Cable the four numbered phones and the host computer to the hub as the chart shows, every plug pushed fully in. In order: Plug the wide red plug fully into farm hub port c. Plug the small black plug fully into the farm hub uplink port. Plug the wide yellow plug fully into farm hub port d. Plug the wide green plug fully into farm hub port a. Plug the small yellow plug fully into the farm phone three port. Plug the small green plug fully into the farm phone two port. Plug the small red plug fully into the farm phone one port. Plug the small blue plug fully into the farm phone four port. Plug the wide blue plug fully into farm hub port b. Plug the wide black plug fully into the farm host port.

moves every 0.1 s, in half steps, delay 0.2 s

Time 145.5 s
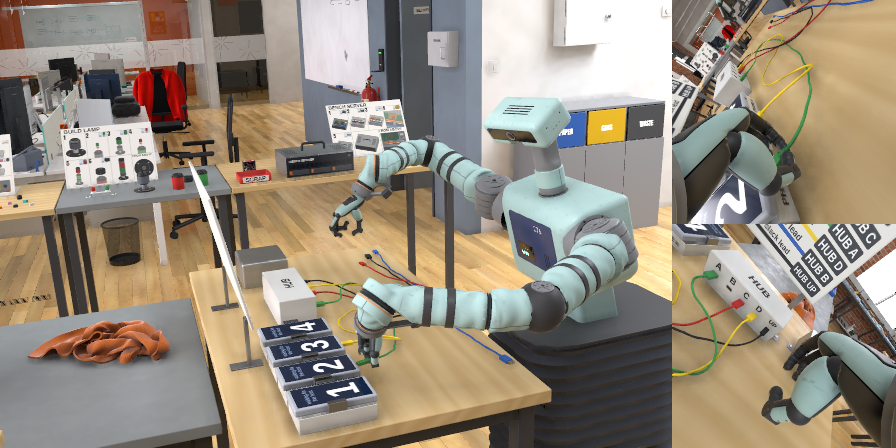C516 R497637706500600500404500472014t514520591i514559592m505537562e562594774 L504663570500600500527500404000t516467590i516455592m505463554e579624542

L491500492
L492498497t496495497
Lt496494497
L501496501t497493497m500500499
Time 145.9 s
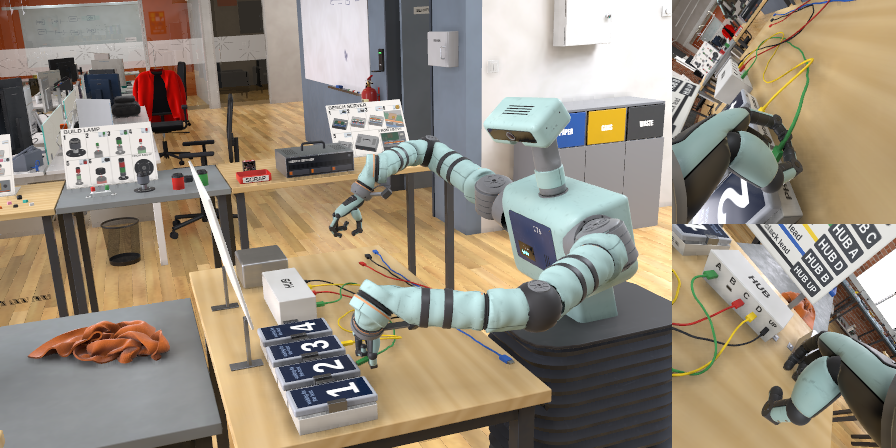C516 R496638706500600500404500472014t514520591i514559592m505537562e562594774 L502663569500600500527500404000t519466590i520459591m505462553e578624543

hold
Li497505497
L503496500
Lt500495497i497504497m500500501
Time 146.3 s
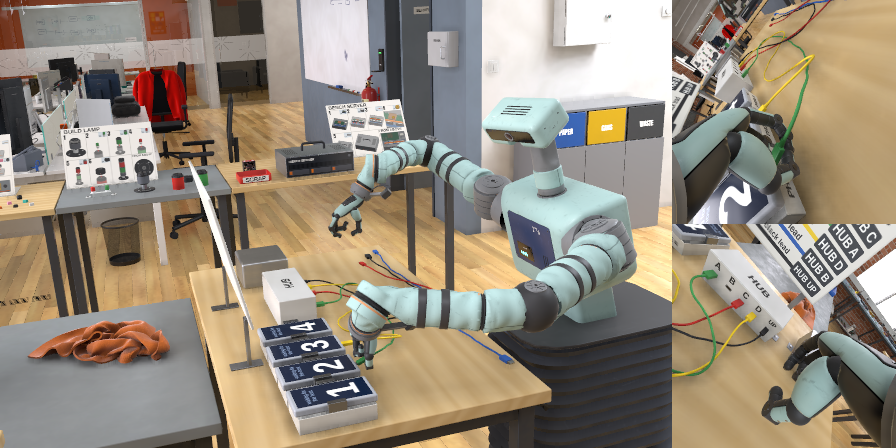C516 R496638706500600500404500473014t514520591i514559592m505537562e562594774 L501663569500600500527500404000t516466590i520459591m505462552e577623544

L501496501t500501499i496497499m500501505
Lt499507500i495491500m500502507
L504494502t499508501i497490500m500501506
Lt499507501m500500505
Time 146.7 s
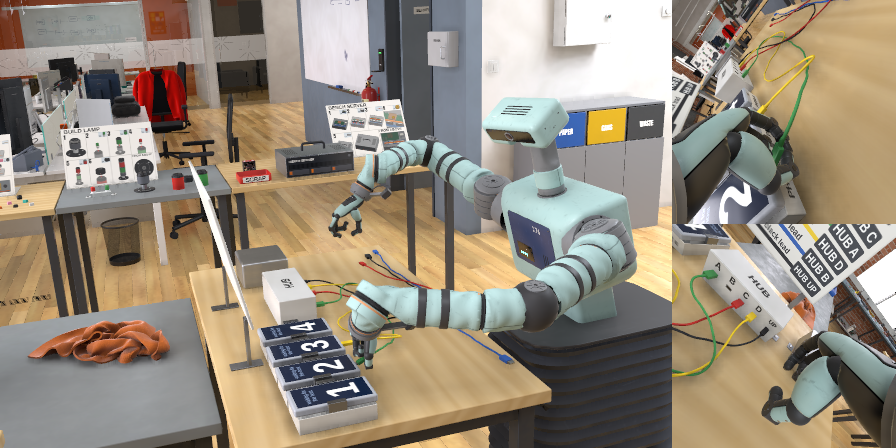C516 R496638706500600500404500472014t514520591i514559592m505537562e562594774 L501663569500600500527500404000t516466590i518457591m505463555e577623544

Lm500500504
L504492499t500501500m500500503
L506486500
L510476502e501484499
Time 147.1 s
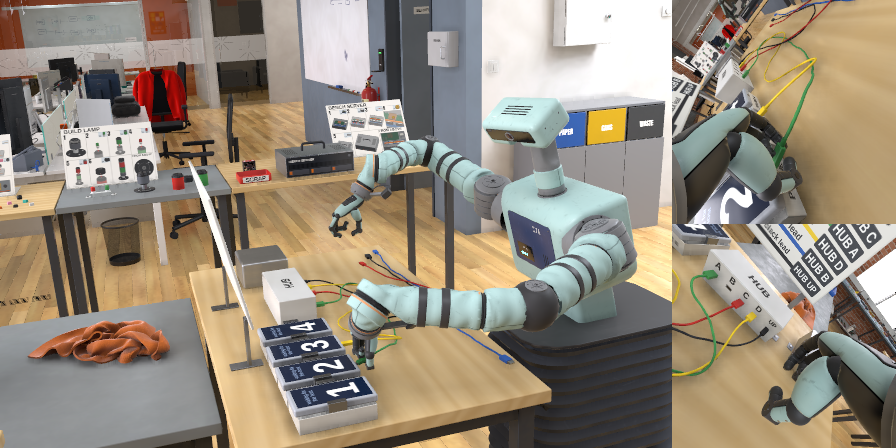C516 R496638706500600500404500472014t514520591i514559592m505537562e562594774 L501663569500600500527500404005t515474591i515448591m505464562e577623544

L514466504i499501500
L514470504
hold
hold
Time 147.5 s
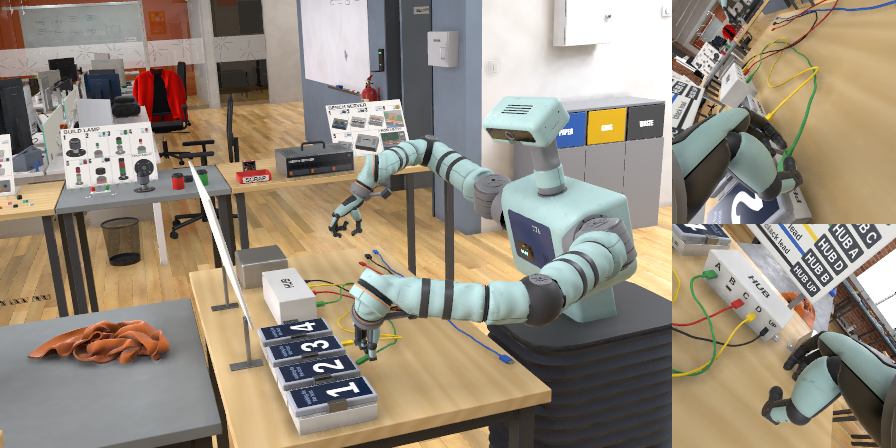C516 R496638706500600500404500472014t514520591i514559592m505537562e562594774 L503657569500600500527500404005t514473590i515448592m505464562e579620543

L499498499503496495500t500501500i500499500
L497496500505490490500t500503500i500497500
L496496501506484486500
L493496501508480485500
